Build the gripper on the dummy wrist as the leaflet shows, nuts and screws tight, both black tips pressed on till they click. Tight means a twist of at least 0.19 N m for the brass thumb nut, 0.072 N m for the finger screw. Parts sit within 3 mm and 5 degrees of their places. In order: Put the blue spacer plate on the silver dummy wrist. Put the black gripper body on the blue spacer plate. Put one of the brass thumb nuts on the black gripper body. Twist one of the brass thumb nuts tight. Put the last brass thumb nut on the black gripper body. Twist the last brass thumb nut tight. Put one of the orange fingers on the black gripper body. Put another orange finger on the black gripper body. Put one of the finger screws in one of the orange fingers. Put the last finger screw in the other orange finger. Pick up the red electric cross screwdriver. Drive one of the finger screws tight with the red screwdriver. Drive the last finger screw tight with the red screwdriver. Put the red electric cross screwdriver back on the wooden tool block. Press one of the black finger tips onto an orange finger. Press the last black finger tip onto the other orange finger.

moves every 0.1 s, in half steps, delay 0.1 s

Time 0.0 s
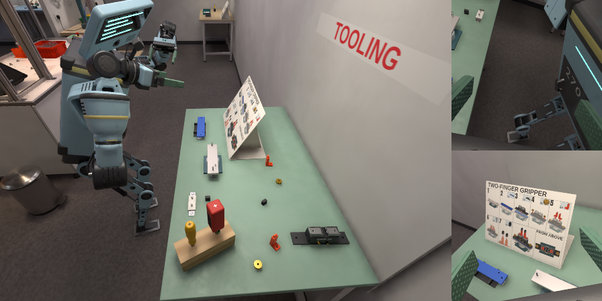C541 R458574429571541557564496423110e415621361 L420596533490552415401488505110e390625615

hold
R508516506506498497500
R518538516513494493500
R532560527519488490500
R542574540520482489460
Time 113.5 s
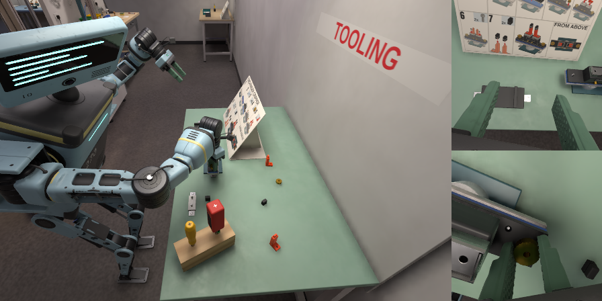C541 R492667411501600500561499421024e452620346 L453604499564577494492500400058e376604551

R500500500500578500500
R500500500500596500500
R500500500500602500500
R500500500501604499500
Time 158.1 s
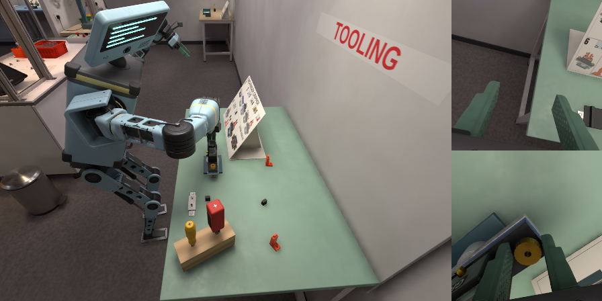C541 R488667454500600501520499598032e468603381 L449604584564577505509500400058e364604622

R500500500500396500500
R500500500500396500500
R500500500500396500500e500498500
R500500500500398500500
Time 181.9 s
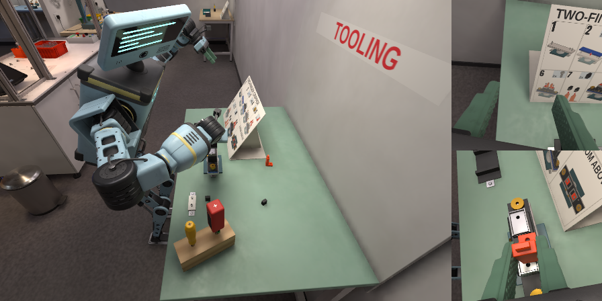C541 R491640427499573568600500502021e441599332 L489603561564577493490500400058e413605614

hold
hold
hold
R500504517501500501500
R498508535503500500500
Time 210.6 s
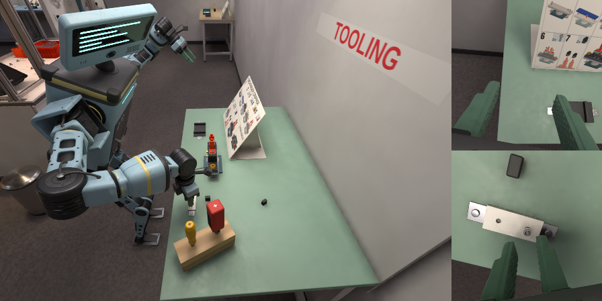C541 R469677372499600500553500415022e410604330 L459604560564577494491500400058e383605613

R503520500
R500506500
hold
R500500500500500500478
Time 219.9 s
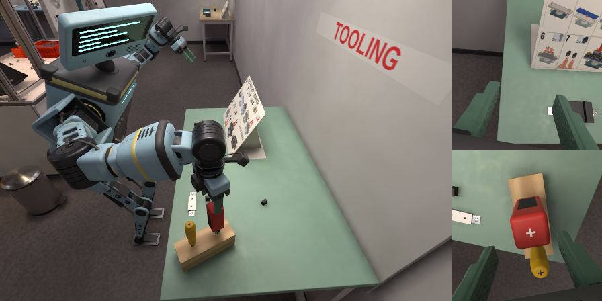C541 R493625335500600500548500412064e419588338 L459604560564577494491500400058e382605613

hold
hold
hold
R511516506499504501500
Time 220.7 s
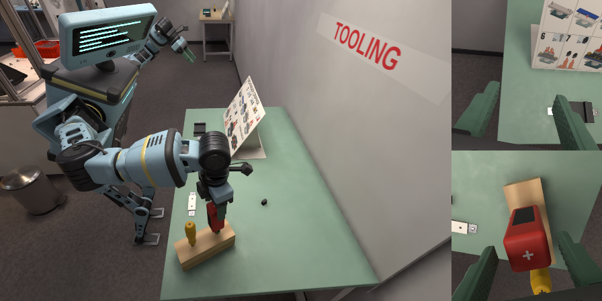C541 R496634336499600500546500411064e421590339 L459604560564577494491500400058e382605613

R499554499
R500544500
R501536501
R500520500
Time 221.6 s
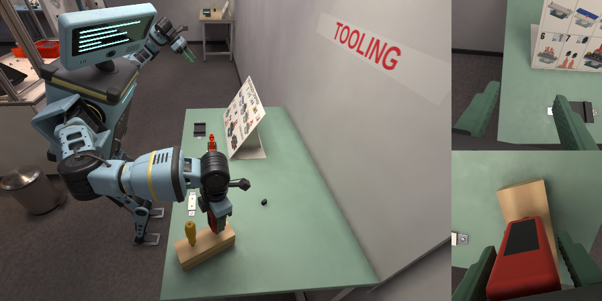C541 R496647336499600500546500411064e420596337 L459604560564577494491500400058e382605613

R500500500500500500460
R500500500500500500460
R499500501500500500490
R500500500500500500490
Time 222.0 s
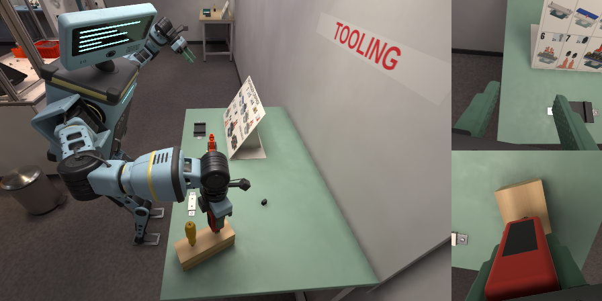C541 R496647336500600500546500411042e420596337 L459604560564577494491500400058e382605613

R500500500500500500490
hold
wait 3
R500470500e503480506
R500438500
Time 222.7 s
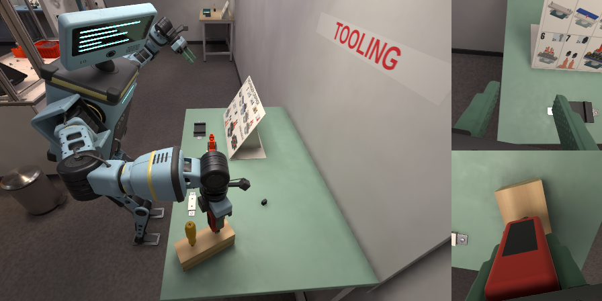C541 R496647336500600500546500411042e420596337 L459604560564577494491500400058e382605613

R501416501
R500412506
R504420527
R509434553
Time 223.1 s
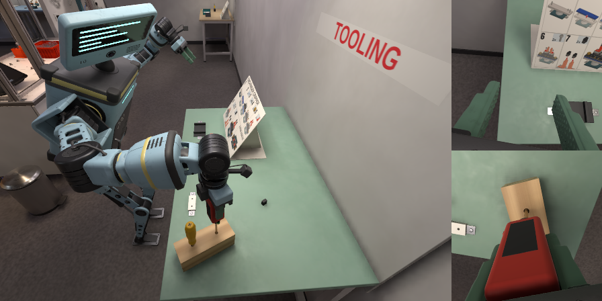C541 R496629337500600500546500411042e422588340 L459603560564577494491500400058e383605613

R513454579500498500500
R515468596500496500500
R516476604
R515482605501496499500e525478532
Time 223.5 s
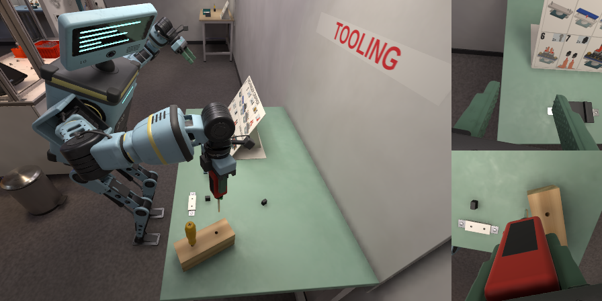C541 R498620352500600500547500412042e425585344 L459604560564577494491500400058e383605613

R514486606
R514484606500498500500
R514486606501496501500
R514488606
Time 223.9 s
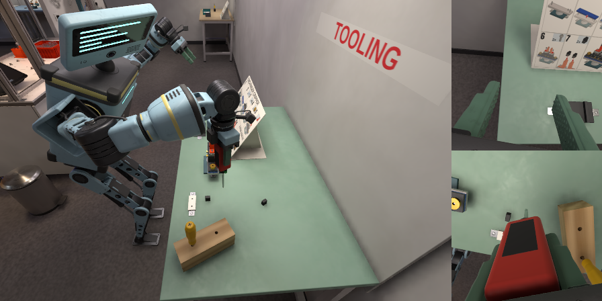C541 R502617376500600500549500413042e431581352 L459603560564577494491500400058e383605613

R511490606501498499500
R508488606500496500500e529482556
R505488606500496500500e527480560
R504490608e526484561
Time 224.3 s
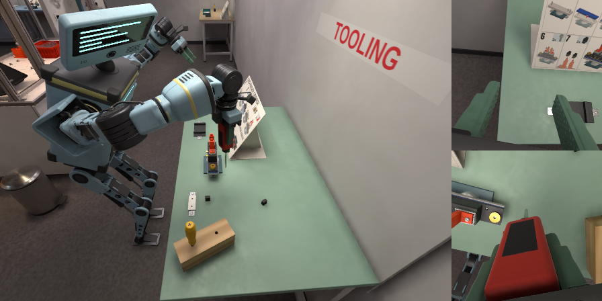C541 R504614402500600500551500414042e440576367 L459603560564577494491500400058e383605613

R499490609501498499500e526490561
R495488607e523488564
R487490604500498500500e516484563
R475490601500496500500
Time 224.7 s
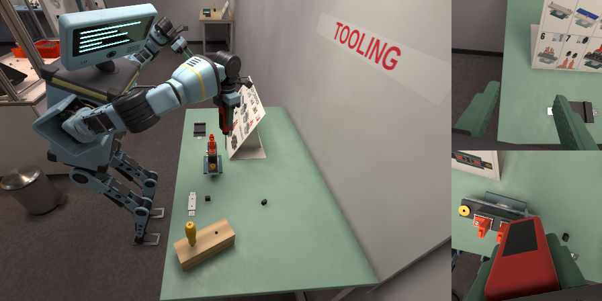C541 R504613423500600500552500415042e444575378 L459603560564577494491500400058e383605613

R459488584
R445488561
R443490533
R453492512
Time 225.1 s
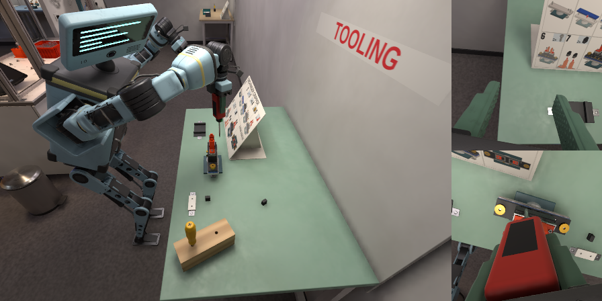C541 R494611442500600500554500416042e445571385 L459604560564577494491500400058e383605613

R474494502
hold
hold
hold
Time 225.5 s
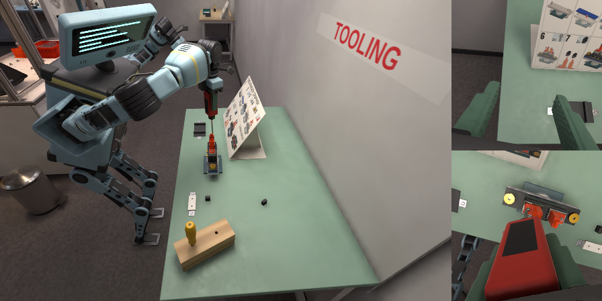C541 R489610443500600500554500416042e444570384 L459604560564577494491500400058e383605613

R494512494
R490524490
R493520490
R496508496
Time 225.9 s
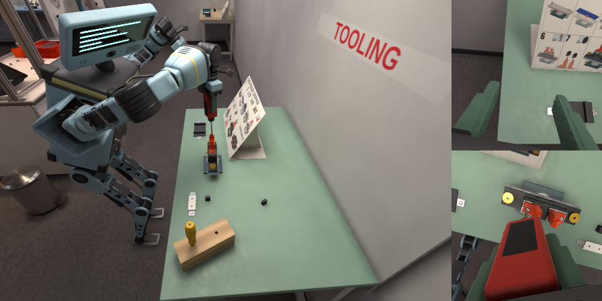C541 R488613442500600500554500416042e444571381 L459604560564577494491500400058e383605613

R499502499
hold
hold
hold
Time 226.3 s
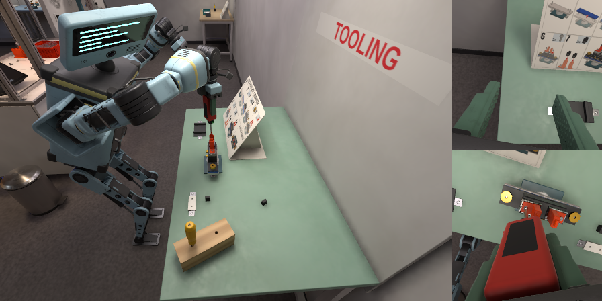C541 R488614441500600500554500416042e444572380 L459604560564577494491500400058e383605613

R499502501
R500508503
R501514501
R500516500
R500520500
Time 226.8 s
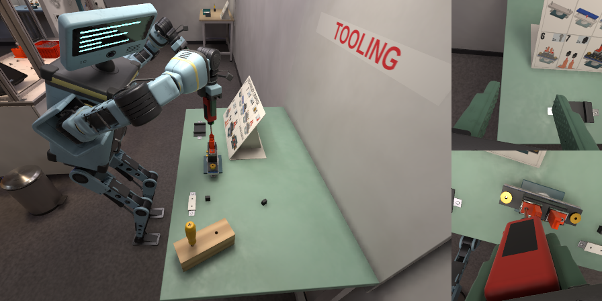C541 R488616442500600500554500416042e444572380 L459603560564577494491500400058e383605613

hold
R503518500
R503514500
R503512500
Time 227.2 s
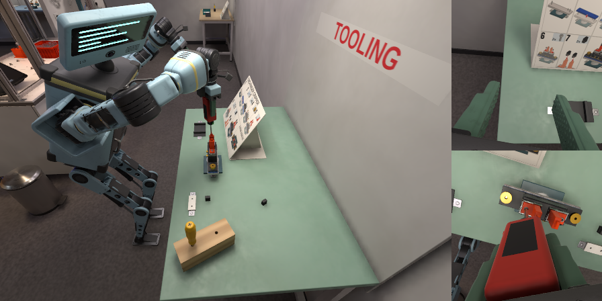C541 R488616442501600500554500416042e444572380 L458604560564577494491500400058e382605613

R500510500
R500508500
hold
hold
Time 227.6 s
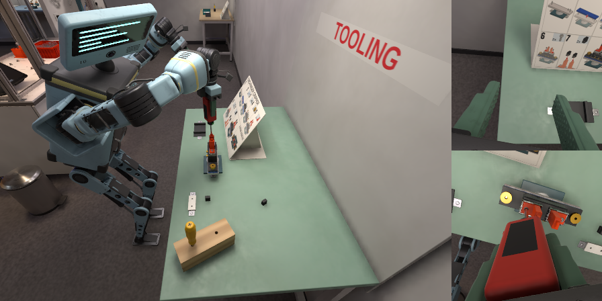C541 R488616442500600500554500416042e444573380 L459604560564577494491500400058e383605613

hold
R500510500
hold
hold
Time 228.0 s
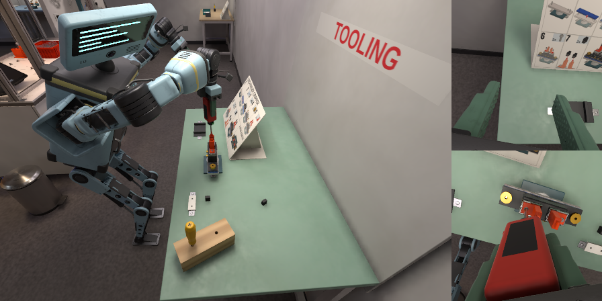C541 R488616442500600500554500416042e444573380 L459603560564577494491500400058e383605613

hold
hold
hold
hold
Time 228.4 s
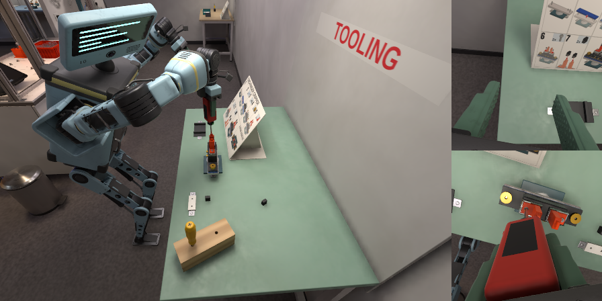C541 R488616442500600500554500416042e444573380 L459604560564577494491500400058e383605613

hold
hold
hold
R500510500
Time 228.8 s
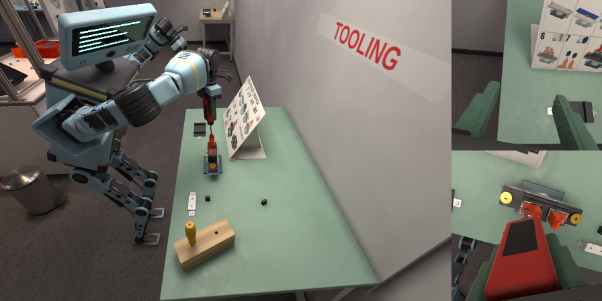C541 R488616442500600500554500416042e444573380 L459604560564577494491500400058e383605613

hold
hold
hold
hold
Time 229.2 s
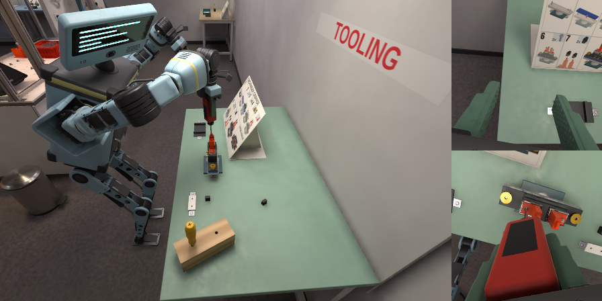C541 R488616442501600500554500416042e444573380 L459603560564577494491500400058e383605613

hold
hold
hold
R501510501
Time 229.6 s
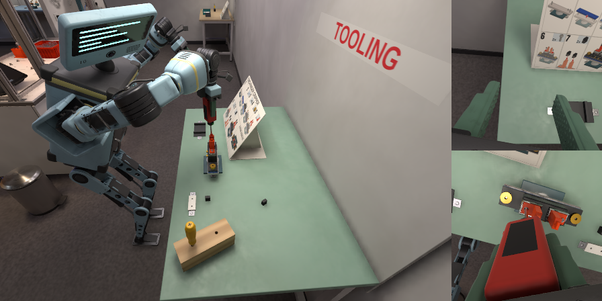C541 R488616442501600500554500416042e444573380 L459604560564577494491500400058e383605613

hold
hold
hold
hold
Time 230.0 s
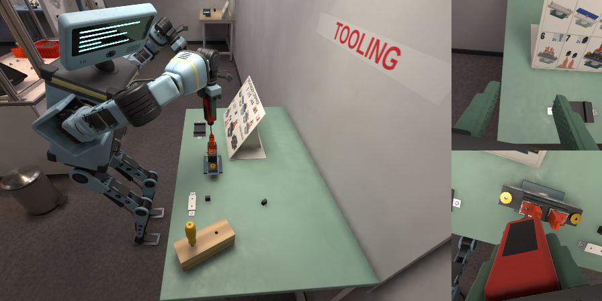C541 R488616442500600500554500416042e444573380 L459603560564577494491500400058e383605613

hold
hold
hold
R501510499
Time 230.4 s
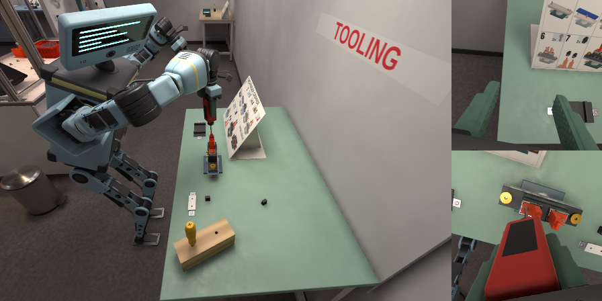C541 R488617442500600500554500416042e444573380 L459603560564577494491500400058e383605613

hold
hold
R500510500
hold
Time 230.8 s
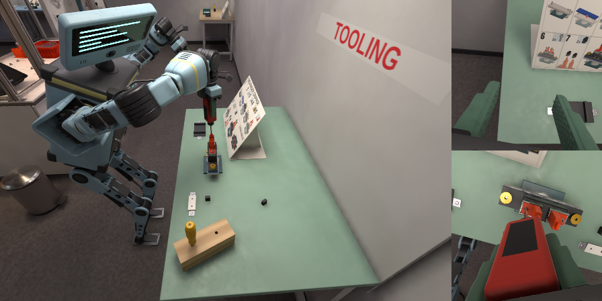C541 R488617442500600500554500416042e444573380 L459603560564577494491500400058e383605613

hold
hold
R501508499
hold
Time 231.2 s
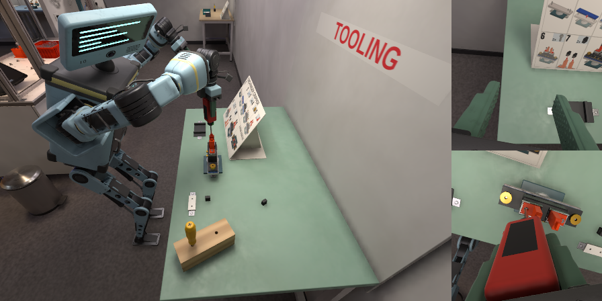C541 R488617442501600500555499417042e444573380 L459604560564577494491500400058e383605613

hold
R501510499
hold
hold
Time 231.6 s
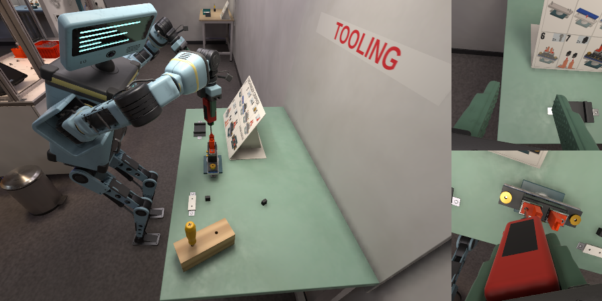C541 R488617442501600500556499417042e444573380 L459603560564577494491500400058e383605613

hold
R501508499501504501500
R501506499501500501500
R501504499501498501500
R500498500
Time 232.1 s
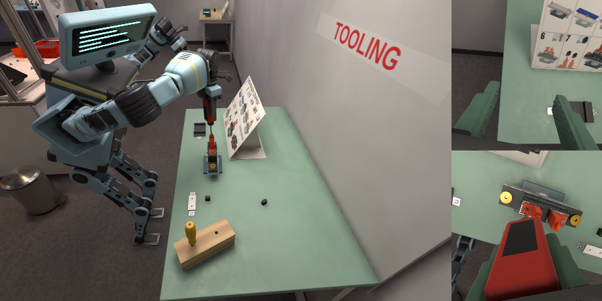C541 R488617442500600500556500417042e444573380 L459604560564577494491500400058e383605613

R500494500
R500490500
R500488500
hold
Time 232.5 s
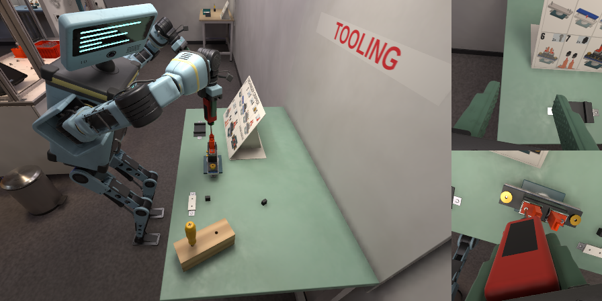C541 R488616441500600501556501417042e444573380 L459603560564577494491500400058e383605613

hold
hold
R485486493
R465474484
R444472468
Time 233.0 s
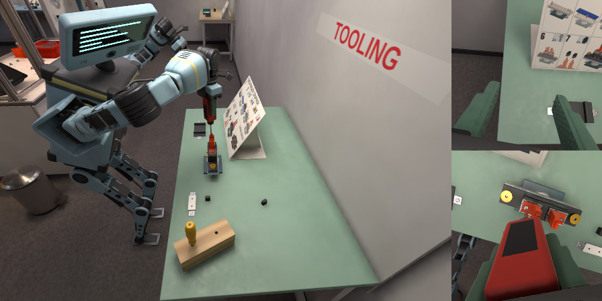C541 R487615441500600500556500417042e444572379 L459604560564577494491500400058e383605613

R434478452500502500500
R462480434
R501484426
R538494441499502501500
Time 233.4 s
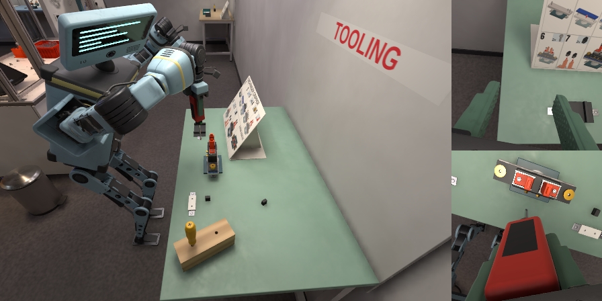C541 R476610431501600501555500417042e437571367 L459603560564577494491500400058e382605613

R559506466e506504506
R555510485500502500500e514504517
R542508498
R523504500
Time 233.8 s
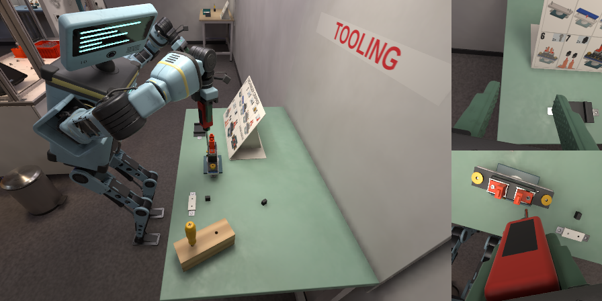C541 R486610422500600501554501416042e437573366 L459604560564577494491500400058e383605613

hold
R500498500
hold
R500500500
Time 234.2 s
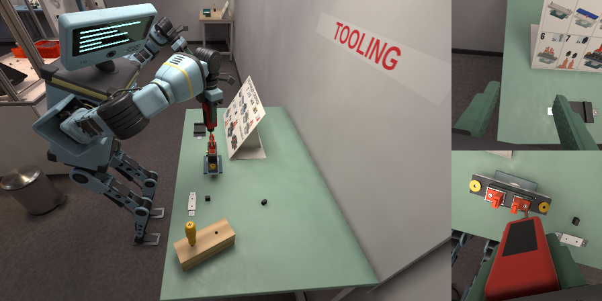C541 R489611422500600501554500416042e439573367 L459603560564577494491500400058e383605613

R500510503
R500520503
R500516503
R501506501
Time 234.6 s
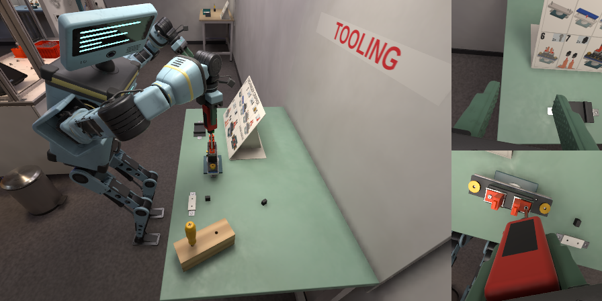C541 R489614423500600501554500416042e439574367 L459604560564577494491500400058e383605613

R500500500
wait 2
R500500500
R500504500
R499512501
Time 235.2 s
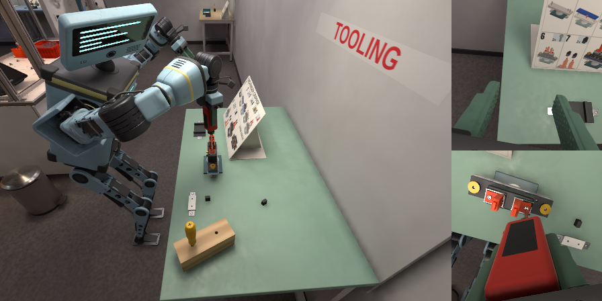C541 R489614423500600501554500416042e439575367 L459604560564577494491500400058e383605613

R499516501
R500518500
R500520500
hold
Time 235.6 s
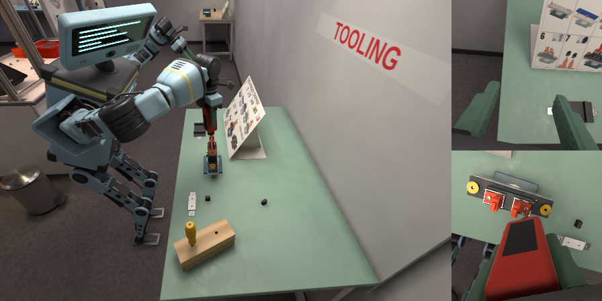C541 R489616423501600500554500416042e439575366 L458603560564577494491500400058e382605613

R503516500
R503512500
hold
R501510499
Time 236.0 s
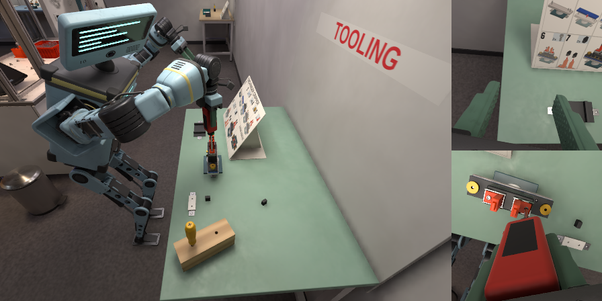C541 R489616423501600500554500416042e439576366 L459604560564577494491500400058e382605613

R500508500
hold
hold
hold
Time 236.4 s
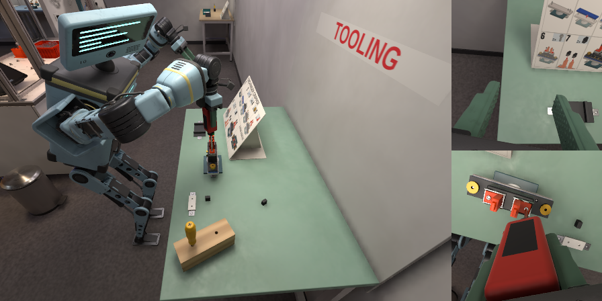C541 R489616423501600500554500416042e439576366 L459604560564577494491500400058e383605613

R500510500
hold
hold
hold
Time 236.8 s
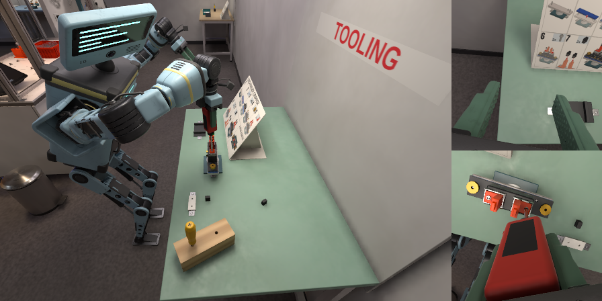C541 R489616423501600500554500416042e439576366 L459603560564577494491500400058e383605613

hold
hold
hold
hold
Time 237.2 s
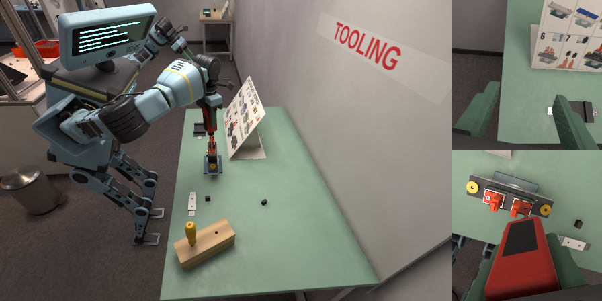C541 R489616423501600501554500416042e439576366 L459604560564577494491500400058e383605613

R503510500
hold
hold
R500510500
